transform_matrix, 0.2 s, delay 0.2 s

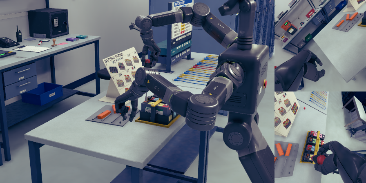R 494 -92 308, 12 29 -95, -37 -88 -31, 31, tips 15 24 125, 24 68 125, 6 71 126, -10 43 56, -22 42 51. L 367 372 201, 0 0 -100, -99 17 0, 6, tips 16 -32 124, 16 -62 126, 6 -43 74, -10 -40 66, -22 -39 59. Base. Camera -306 1658 792, 42 -85 -31, -90 -44 0
right matrix: 0.921 -0.372 0.117 0.494 -0.390 -0.875 0.286 -0.092 -0.004 -0.309 -0.951 0.308; gripper: 0.031; thumb: 0.015 0.024 0.125; index: 0.024 0.068 0.125; middle: 0.006 0.071 0.126; ring: -0.010 0.043 0.056; little: -0.022 0.042 0.051
left matrix: -0.166 -0.986 -0.003 0.367 -0.986 0.166 -0.003 0.372 0.004 0.003 -1.000 0.201; gripper: 0.006; thumb: 0.016 -0.032 0.124; index: 0.016 -0.062 0.126; middle: 0.006 -0.043 0.074; ring: -0.010 -0.040 0.066; little: -0.022 -0.039 0.059
base: 0.000 0.000 0.000

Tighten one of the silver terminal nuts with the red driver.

right matrix: 0.890 0.434 -0.142 0.495 0.457 -0.844 0.279 -0.091 0.001 -0.314 -0.950 0.308; gripper: 0.038; thumb: 0.016 0.021 0.125; index: 0.024 0.072 0.125; middle: 0.006 0.075 0.126; ring: -0.010 0.044 0.055; little: -0.021 0.041 0.051
left matrix: -0.166 -0.986 -0.002 0.366 -0.986 0.166 -0.004 0.371 0.004 0.002 -1.000 0.201; thumb: 0.015 -0.032 0.124; little: -0.021 -0.039 0.059
